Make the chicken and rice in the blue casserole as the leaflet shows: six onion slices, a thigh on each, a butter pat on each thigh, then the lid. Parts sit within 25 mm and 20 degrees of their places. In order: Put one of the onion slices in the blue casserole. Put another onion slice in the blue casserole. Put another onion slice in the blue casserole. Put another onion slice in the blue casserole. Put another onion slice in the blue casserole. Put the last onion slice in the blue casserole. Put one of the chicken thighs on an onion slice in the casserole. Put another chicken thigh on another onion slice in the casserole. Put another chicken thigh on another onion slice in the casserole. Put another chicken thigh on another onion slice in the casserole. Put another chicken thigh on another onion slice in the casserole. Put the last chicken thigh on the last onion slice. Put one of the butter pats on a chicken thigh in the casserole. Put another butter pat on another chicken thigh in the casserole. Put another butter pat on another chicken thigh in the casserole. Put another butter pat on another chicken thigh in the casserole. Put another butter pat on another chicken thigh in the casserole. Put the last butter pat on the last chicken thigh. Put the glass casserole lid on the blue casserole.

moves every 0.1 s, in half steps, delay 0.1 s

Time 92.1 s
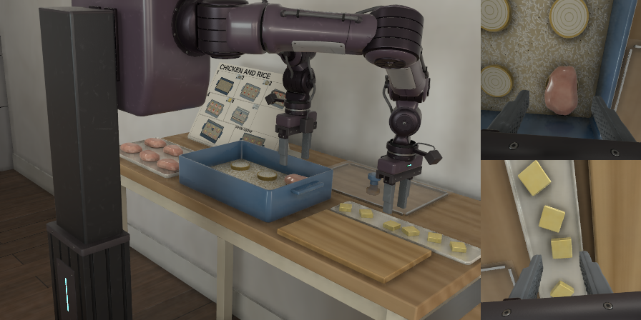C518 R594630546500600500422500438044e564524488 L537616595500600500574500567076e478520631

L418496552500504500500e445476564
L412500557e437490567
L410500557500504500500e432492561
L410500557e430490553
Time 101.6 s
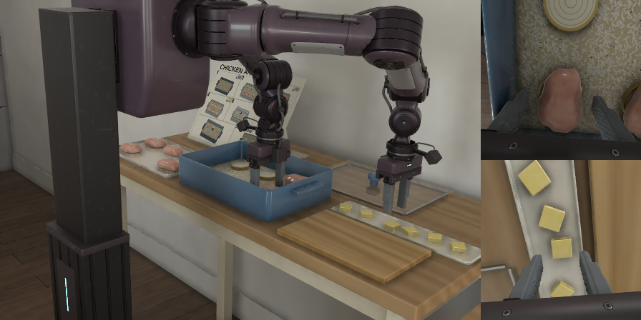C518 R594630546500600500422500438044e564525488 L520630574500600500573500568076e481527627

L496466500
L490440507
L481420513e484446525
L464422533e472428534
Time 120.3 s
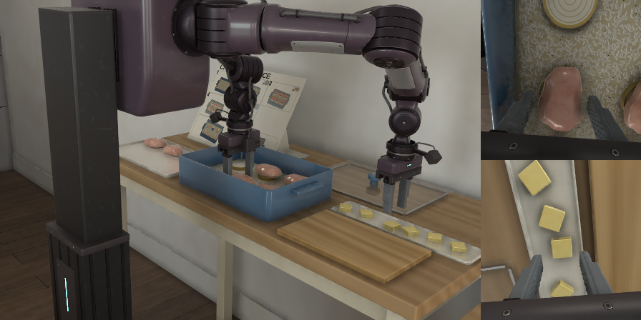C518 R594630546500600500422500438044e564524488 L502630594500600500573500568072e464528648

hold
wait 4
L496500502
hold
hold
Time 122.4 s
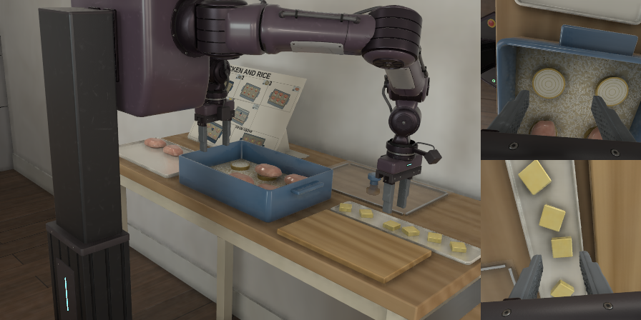C518 R594630546500600500422500438044e564524488 L484616621501600500570500572076e432516664

L440500587500496502500
L440500587500494500500e408498497
L440500585
L440498585502496500500
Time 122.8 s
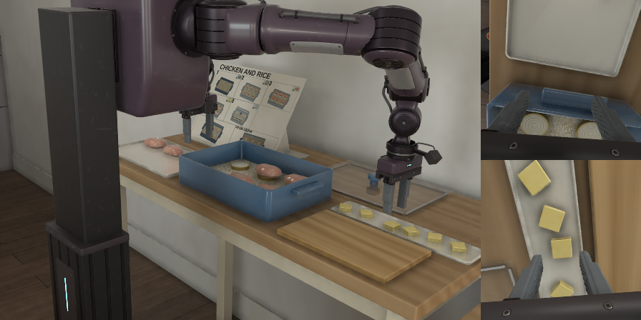C518 R594630546500600500422500438044e564525488 L471616641500600499567501574076e408516666

L440498587502494500500
L440500585
L442500585500496500500
L442500585500496500500e459504483
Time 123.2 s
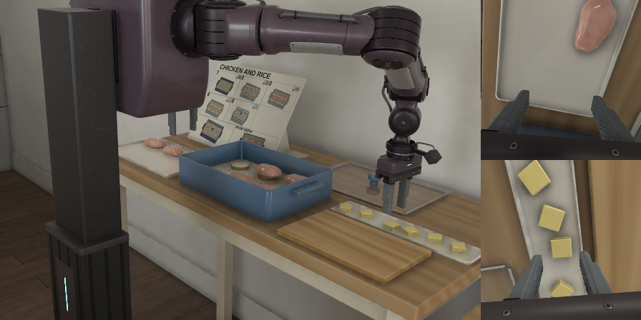C518 R594629546500600500422500438044e564525488 L458616660500600500565500576076e389519661

L440498585502496502500
L440498585502494502500
L442500585
L442500585502496500500
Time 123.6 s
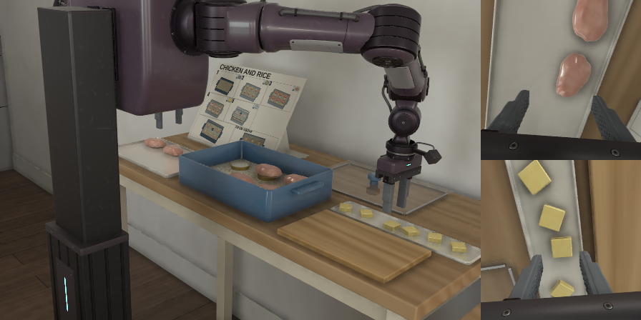C518 R594630546500600500422500438044e564524488 L445616679500600499562501579076e380520657

L444500578502496500500
L451504570500496500500
L464524551500496500500
L478542532
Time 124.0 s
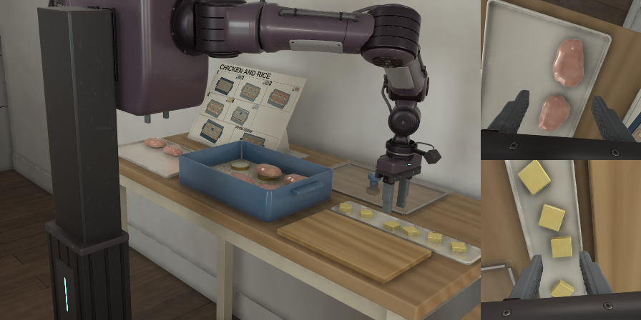C518 R593629546500600500422500438044e564524488 L433617697500600499560501580076e377521656

L489542515502498500500
L496528502502498500500
L498514496
hold
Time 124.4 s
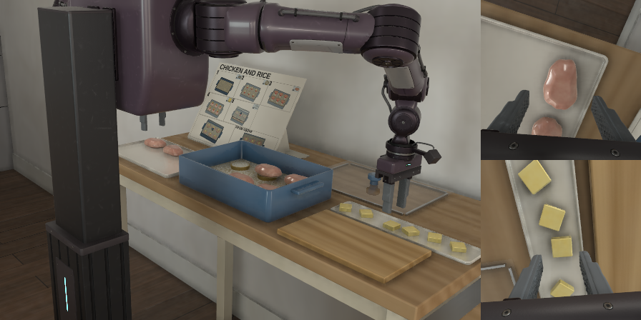C518 R594629547500600500422500438044e564524488 L430626702500600499558500581076e380523658

hold
hold
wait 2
L502498498
L502498496
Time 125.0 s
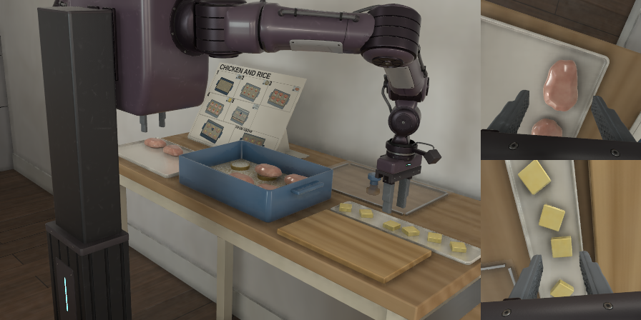C518 R594629546500600500422500438044e564524488 L430626702500600500558500581076e380523658

hold
hold
hold
L500514498
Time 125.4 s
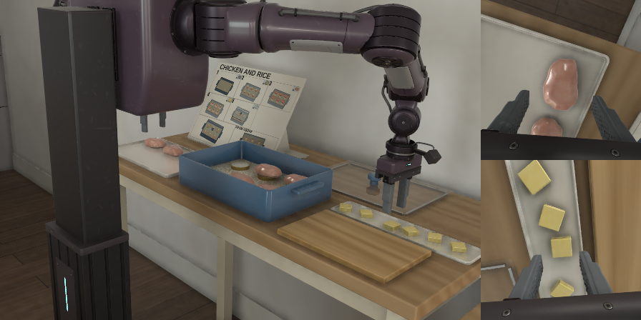C518 R594629546500600500422500438044e564524488 L430626701500600500558500581076e380523658

L500532498500502500500
L498544498
L498546500e523518512
L500534500502502500500e517516507
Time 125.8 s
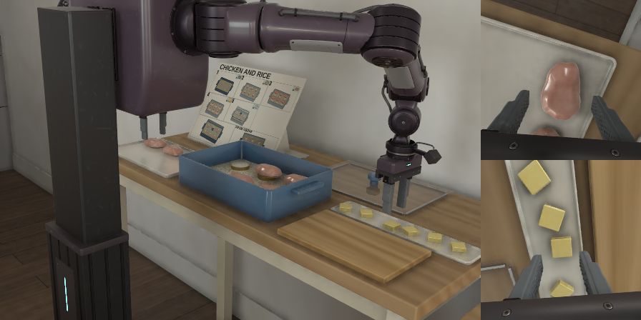C518 R594629546500600500422500438044e564524488 L430634701500600499559501581076e383524659

L500520498502502500474e510512503
L498508496e508508505
L498502498e506502502
Le508502505
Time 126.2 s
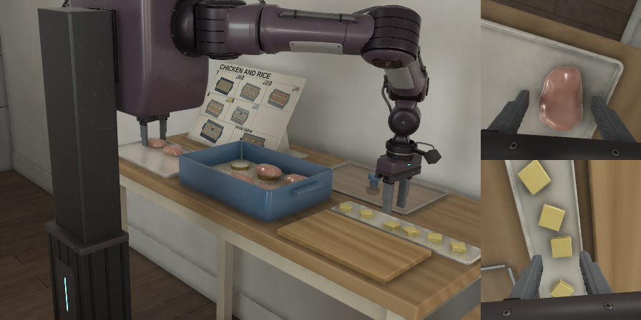C518 R594629546500600500422500438044e564525488 L430639702500600500560500580076e385527660

L500498498
hold
hold
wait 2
L500482498
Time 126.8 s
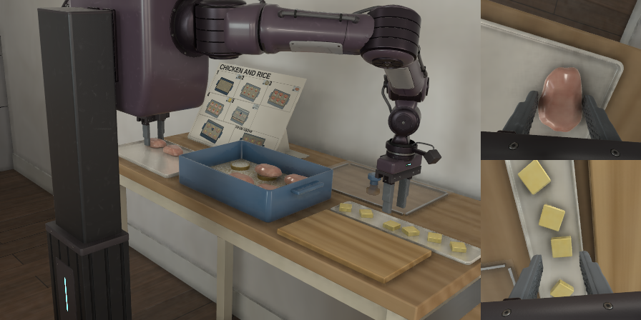C518 R594629546500600500422500438044e564524488 L430639702500600500560500580054e385527660

L502462496
L507436489
L516418479500502500500
L535420461498504500500
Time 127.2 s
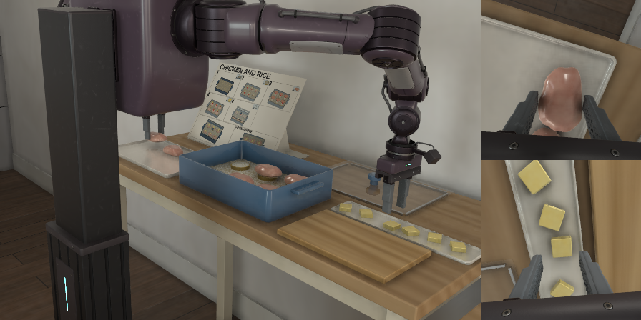C518 R594629547500600500422500438044e564524488 L431631701500600500560500580054e381525658

L556436446498506500500
L567454437500506502500
L573470430500504500500
L575482428500504500500
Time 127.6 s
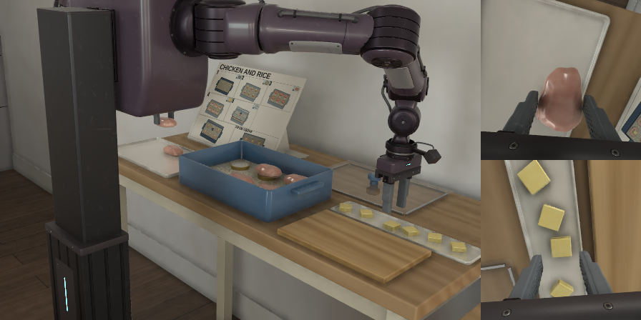C518 R593629546500600500422500438044e564524488 L442617690500600500563500578054e381523658

L575490426498506500500e552488522
L575494426498506500500e560486524
L575496426500504500500e568492523
L575498426500504500500e572496521
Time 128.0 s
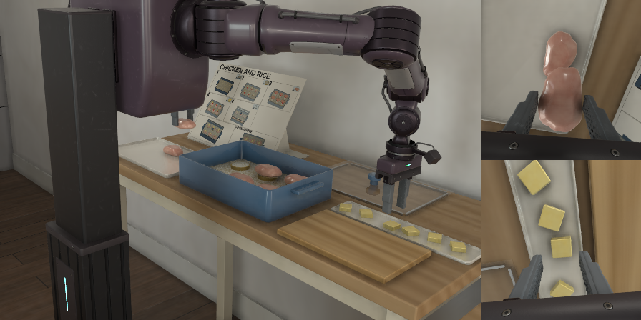C518 R594630546500600500422500438044e564525488 L459614675500600500565500576054e391521662

L575500426500506498500e577494516
L575500428500506498500
L575496428498504500500
L573498426498504500500
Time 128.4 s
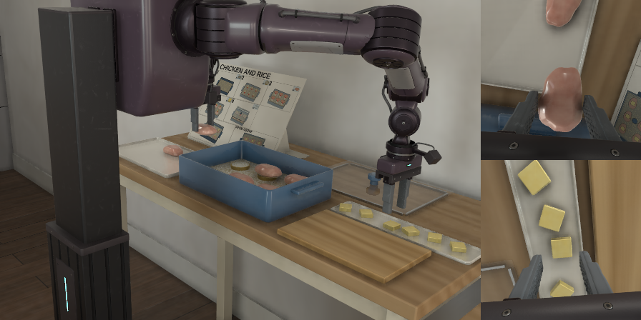C518 R594630546500600500422500438044e564524488 L477614659500600501568500573054e408520666

L573498428500506498500e592496495
L569498433e597482487
L564498439500504500500e589484483
L552508448500504500500e575500482
